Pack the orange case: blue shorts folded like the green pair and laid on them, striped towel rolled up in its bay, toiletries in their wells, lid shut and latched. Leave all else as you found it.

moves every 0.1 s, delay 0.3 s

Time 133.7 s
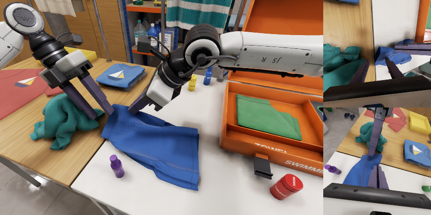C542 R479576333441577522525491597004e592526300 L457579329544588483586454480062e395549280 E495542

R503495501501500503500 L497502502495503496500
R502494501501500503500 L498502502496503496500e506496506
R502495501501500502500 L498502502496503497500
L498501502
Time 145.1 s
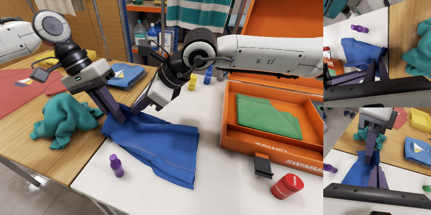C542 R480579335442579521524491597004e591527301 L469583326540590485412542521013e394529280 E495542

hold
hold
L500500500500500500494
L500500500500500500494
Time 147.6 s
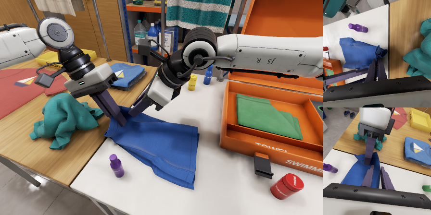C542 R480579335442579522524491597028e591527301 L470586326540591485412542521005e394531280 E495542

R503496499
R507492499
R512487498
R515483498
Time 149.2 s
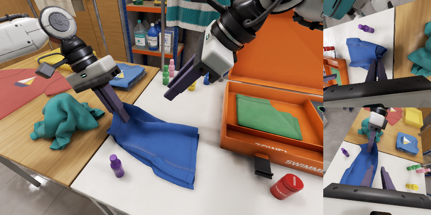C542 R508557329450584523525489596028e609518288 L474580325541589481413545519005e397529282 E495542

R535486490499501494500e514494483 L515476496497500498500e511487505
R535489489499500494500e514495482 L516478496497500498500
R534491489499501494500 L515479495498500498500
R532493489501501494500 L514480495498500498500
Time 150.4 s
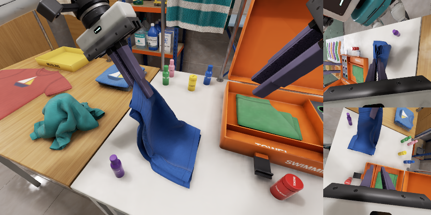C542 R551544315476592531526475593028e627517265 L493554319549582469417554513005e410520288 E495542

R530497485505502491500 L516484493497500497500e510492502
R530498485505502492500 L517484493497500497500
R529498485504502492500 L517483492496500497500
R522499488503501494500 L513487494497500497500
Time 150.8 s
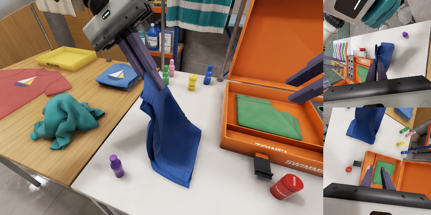C542 R567542308490591540524464590028e632520258 L501545315552578464419558509005e415518289 E495542

R510499495501500497500
R502500499 L501499500
hold
hold
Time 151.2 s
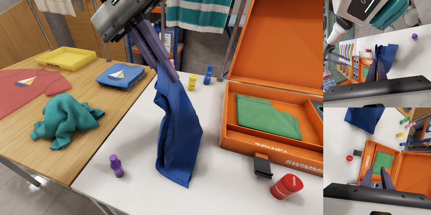C542 R578542302499589546522456587028e635525250 L507539313555574461421561507005e419515290 E495542

hold
hold
hold
hold
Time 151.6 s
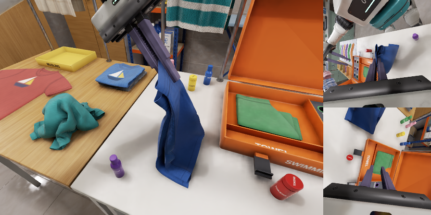C542 R578542302500589545522456587028e635525250 L507539313555574461422562507005e419515290 E495542

hold
hold
L504488499498499498500
L508477499497498496500
L510474499497498496500
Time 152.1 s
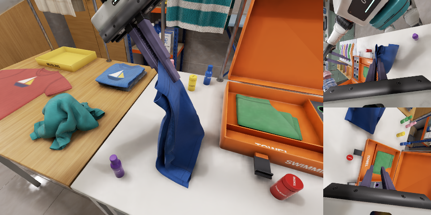C542 R578542302500589545522456587028e635524250 L507539313555574461422562507005e419515290 E495542

L509475499497498495500
L509476500497497495500
L509477500496497495500
L509480500496497495500
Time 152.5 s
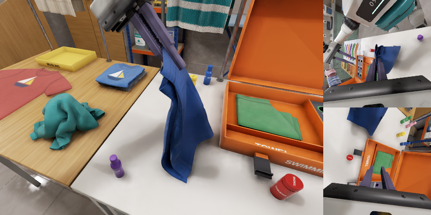C542 R578542302500589545522456587028e635524250 L509533312558571460424564504005e422513290 E495542

L508483501497496495500
L508486502498492496500
L508488503499487497500
L508488504500485498500
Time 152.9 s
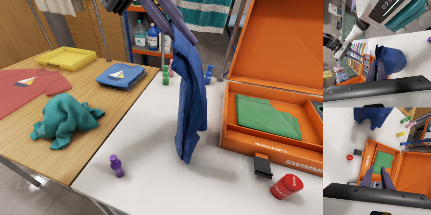C542 R578542302500589545522456587028e635524250 L514521312565564459429570496005e425512290 E495542

L508488505500485498500
L508489505500485498500
L507490505500485499500
L506490505500485499500
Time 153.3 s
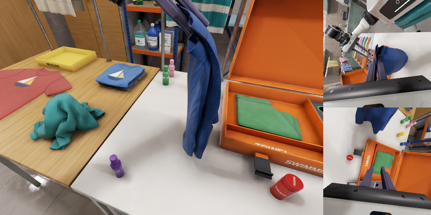C542 R578542302500589545522456587028e635524250 L517517313573560467433573485005e420510288 E495542

L507491505500485498500
L506491506500485498500
L506491506500485498500
L506492505500485498500
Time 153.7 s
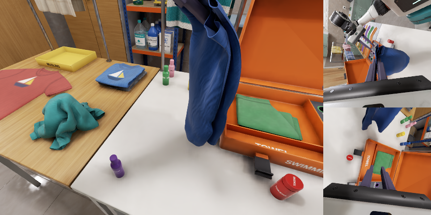C542 R578542302499589545522456587028e635525250 L521511316580559488440574469005e414507285 E495542

L506493506500485499500
L505493507500485499500
L505494506500485498500
L504496506500485498500
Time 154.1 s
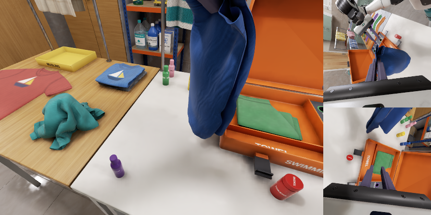C542 R578542302499589545522456587028e635525250 L524508318582557507451575456005e410502281 E495542

L504496507500485499500
L504497507500485499500
L503498506500486498500
L501499504500491499500
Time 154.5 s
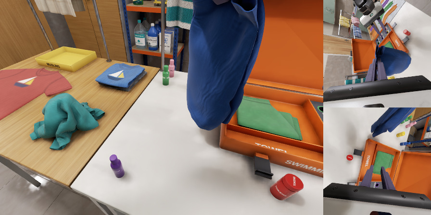C542 R578542302500589545522456587028e635524250 L526505321580556523462576447005e409495275 E495542

hold
hold
hold
hold
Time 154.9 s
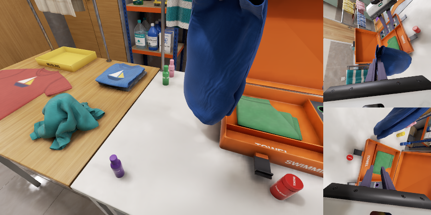C542 R578542302500589545522456587028e635524250 L527504324574554539475577441005e410488270 E495542

hold
hold
hold
hold
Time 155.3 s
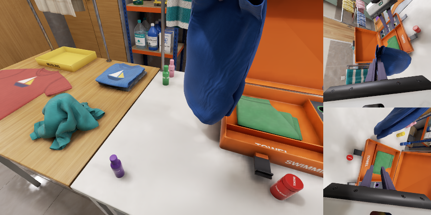C542 R578542302500589545522456587028e635524250 L527504324573555540476576440005e410488270 E495542

hold
hold
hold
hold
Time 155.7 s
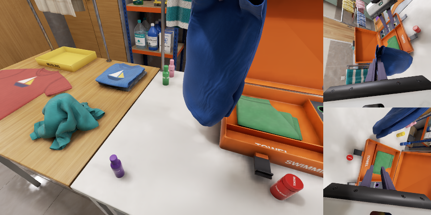C542 R578542302500589545522456587028e635524250 L527504324573555540476576440005e410488270 E495542

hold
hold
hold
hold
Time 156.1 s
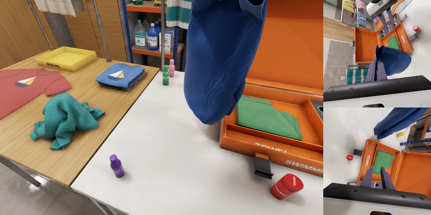C542 R578542302500589545522456587028e635524250 L527504324573555540476576440005e410488270 E495542

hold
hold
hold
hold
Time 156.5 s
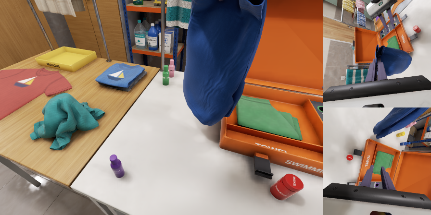C542 R578542302500589545522456587028e635524250 L527504324573555540476576440005e410488270 E495542

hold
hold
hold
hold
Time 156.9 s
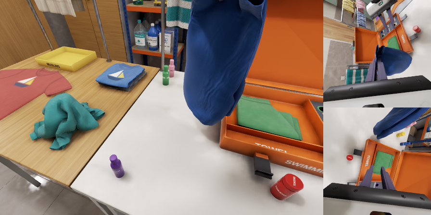C542 R578542302500589545522456587028e635524250 L527504324573555540476576440005e410488270 E495542

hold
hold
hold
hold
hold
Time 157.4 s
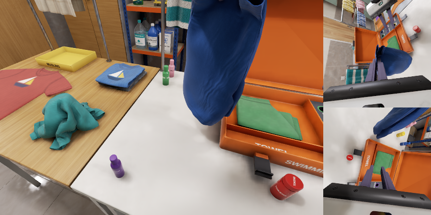C542 R578542302500589545522456587028e635524250 L527504324573555540476576440005e410488270 E495542

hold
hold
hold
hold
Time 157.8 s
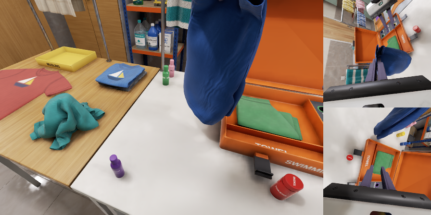C542 R578542302500589545522456587028e635524250 L527504324573555540476576440005e410488270 E495542

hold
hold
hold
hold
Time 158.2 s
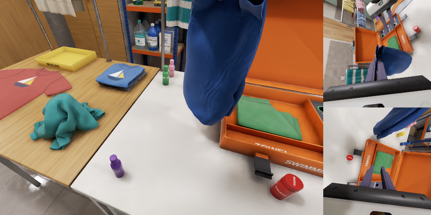C542 R578542302500589545522456587028e635524250 L527504324573555540476576440005e410488270 E495542

B500500497
B500500488
B500500474
L501500499 B500500459
R501500499 L502500499 B500500447
R501500499500501500500 B500500439
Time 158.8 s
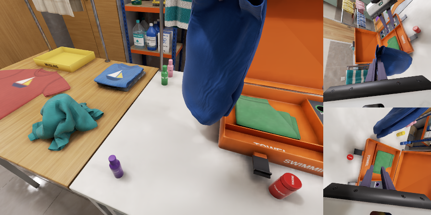C542 R578542302500589545522456587028e636524250 L527504324574555540476576440005e411488270 E495542

B500500433
L500499500 B500500431
B500500433
B500500438
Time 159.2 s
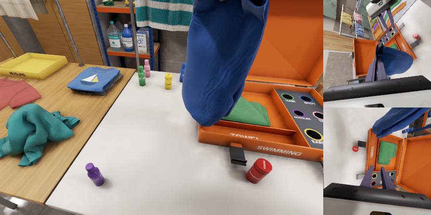C542 R578542302500589545522456587028e636524246 L527504324573555540476576440005e412488273 E495542

R500500500 B500500447
B500500459
L499500500 B500500473
B500500488
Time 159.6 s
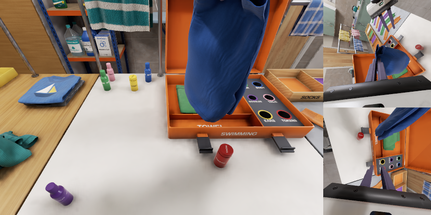C542 R578542302500589545523456587028e635524250 L527504324573555540476576440005e411488270 E495542

R499500501 L498500501
hold
hold
R500500500500499500500
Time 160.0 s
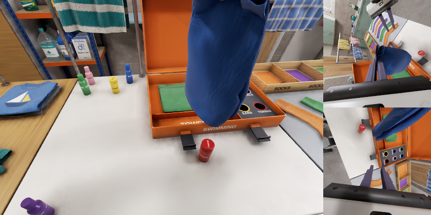C542 R578542302500589545523456587028e635525250 L527504324573555540476576440005e411488270 E495542

hold
hold
hold
hold
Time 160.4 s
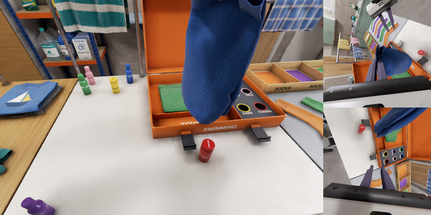C542 R578542303500589545522456587028e635524250 L527504324574555540476576440005e410488270 E495542

hold
hold
hold
hold
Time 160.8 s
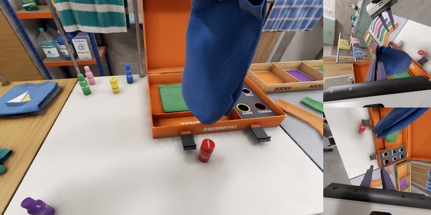C542 R578542303500589545522456587028e635524250 L527504324574555540476576440005e410488270 E495542

hold
hold
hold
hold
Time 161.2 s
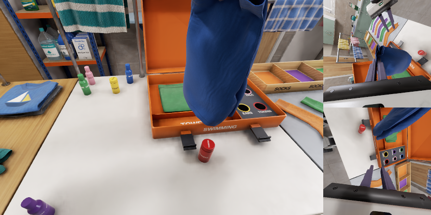C542 R578542303500589545522456587028e635524250 L527504324574555540476576440005e410488270 E495542

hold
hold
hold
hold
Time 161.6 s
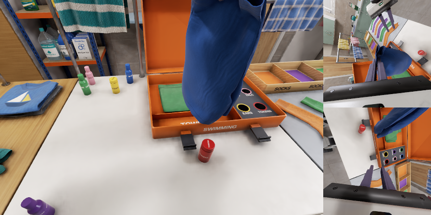C542 R578542303500589545522456587028e635524250 L527504324574555540476576440005e410488270 E495542

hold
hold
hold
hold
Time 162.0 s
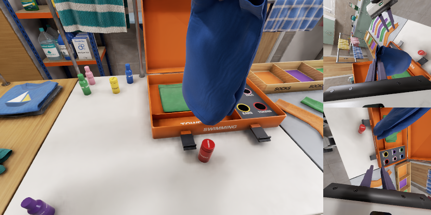C542 R578542303500589545522456587028e635524250 L527504324574555540476576440005e410488270 E495542

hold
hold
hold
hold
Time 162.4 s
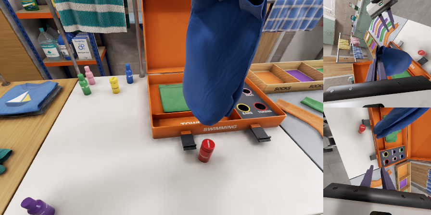C542 R578542303500589545522456587028e635524250 L527504324574555540476576440005e410488270 E495542

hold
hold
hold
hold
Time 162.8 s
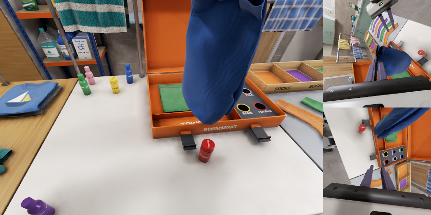C542 R578542303500589545522456587028e635524250 L527504324574555540476576440005e410488270 E495542

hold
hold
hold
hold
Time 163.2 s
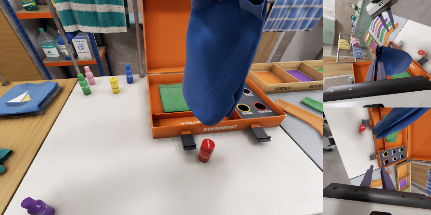C542 R578542303500589545522456587028e635524250 L527504324574555540476576440005e410488270 E495542

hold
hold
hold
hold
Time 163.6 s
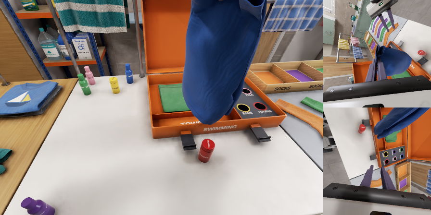C542 R578542303500589545522456587028e635524250 L527504324574555540476576440005e410488270 E495542

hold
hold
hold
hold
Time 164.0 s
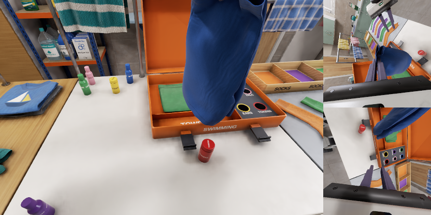C542 R578542303500589545522456587028e635524250 L527504324574555540476576440005e410488270 E495542

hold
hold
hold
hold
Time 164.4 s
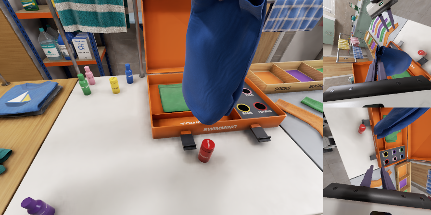C542 R578542303500589545522456587028e635524250 L527504324574555540476576440005e410488270 E495542

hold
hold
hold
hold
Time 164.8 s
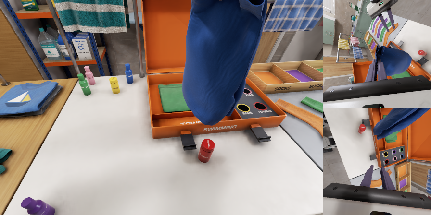C542 R578542303500589545522456587028e635524250 L527504324574555540476576440005e410488270 E495542

L497500515500496500500
L493500530500493500500
L493500534500492500500
L493500533501491500500
L493500531501491500500e509496501
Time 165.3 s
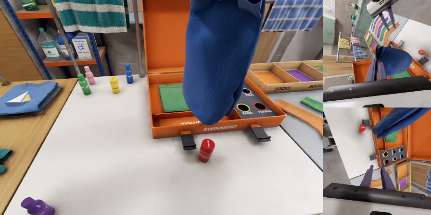C542 R578542303500589545522456587028e635524250 L526504327572555542477576439005e411488271 E495542

L493500531501491500500e510496501
L494500529500492500500e511497502
L494501528500491500500
L493500527501491500500
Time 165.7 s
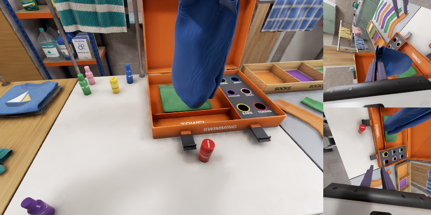C542 R578542303500589545522456587028e635524250 L523505341566555551485576437005e415488272 E495542

L494500526501491499500
L494501524500491499500
L495501523501492500500
L496502522500494500500
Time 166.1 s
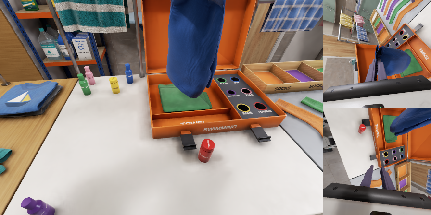C542 R578542303500589545522456587028e635524250 L520505354559555559493576436005e420487274 E495542

L496503521500496500500
L496504519500497500500
L497504518499497499500
L497505517499497499500e509503505
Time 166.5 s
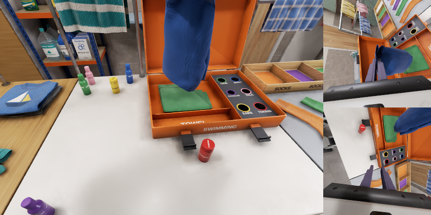C542 R578542303500589545522456587028e635524250 L518506365552555565500576435005e426487276 E495542

L497506517500497500500
L497506516500497500500
L497508515499497499500
L497509514499497499500
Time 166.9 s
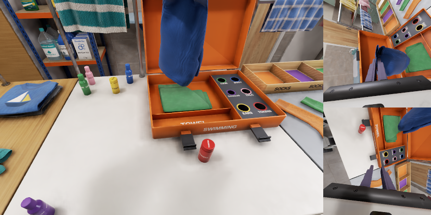C542 R578542302500589545522456587028e635524250 L517508373549556566503575434005e430490279 E495542

L498508512500497500500
L499505507
hold
hold
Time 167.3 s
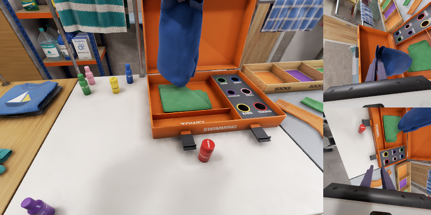C542 R578542302500589545522456587028e635524250 L515512380547557568507574433005e433493282 E495542

hold
hold
hold
hold
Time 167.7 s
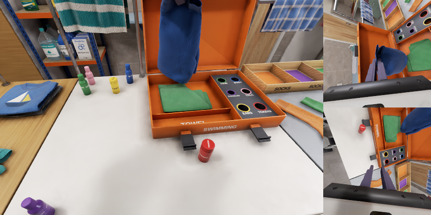C542 R578542303500589545522456587028e635525250 L515513382546557569507575434005e434493282 E495542

hold
hold
hold
hold
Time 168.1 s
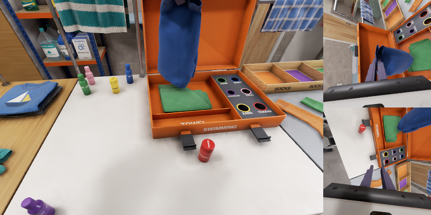C542 R578542303500589545522456587028e635525250 L515513382546557569507575434005e434493282 E495542

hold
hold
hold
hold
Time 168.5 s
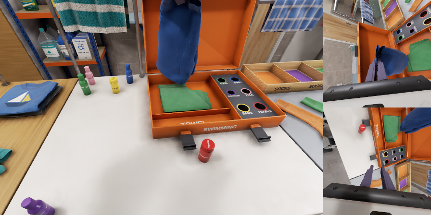C542 R578542303500589545522456587028e635525250 L515513382546557569507575434005e434493282 E495542

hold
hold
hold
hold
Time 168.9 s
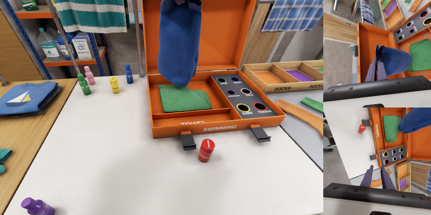C542 R578542303500589545522456587028e635525250 L515513382546557569507575434005e434493282 E495542

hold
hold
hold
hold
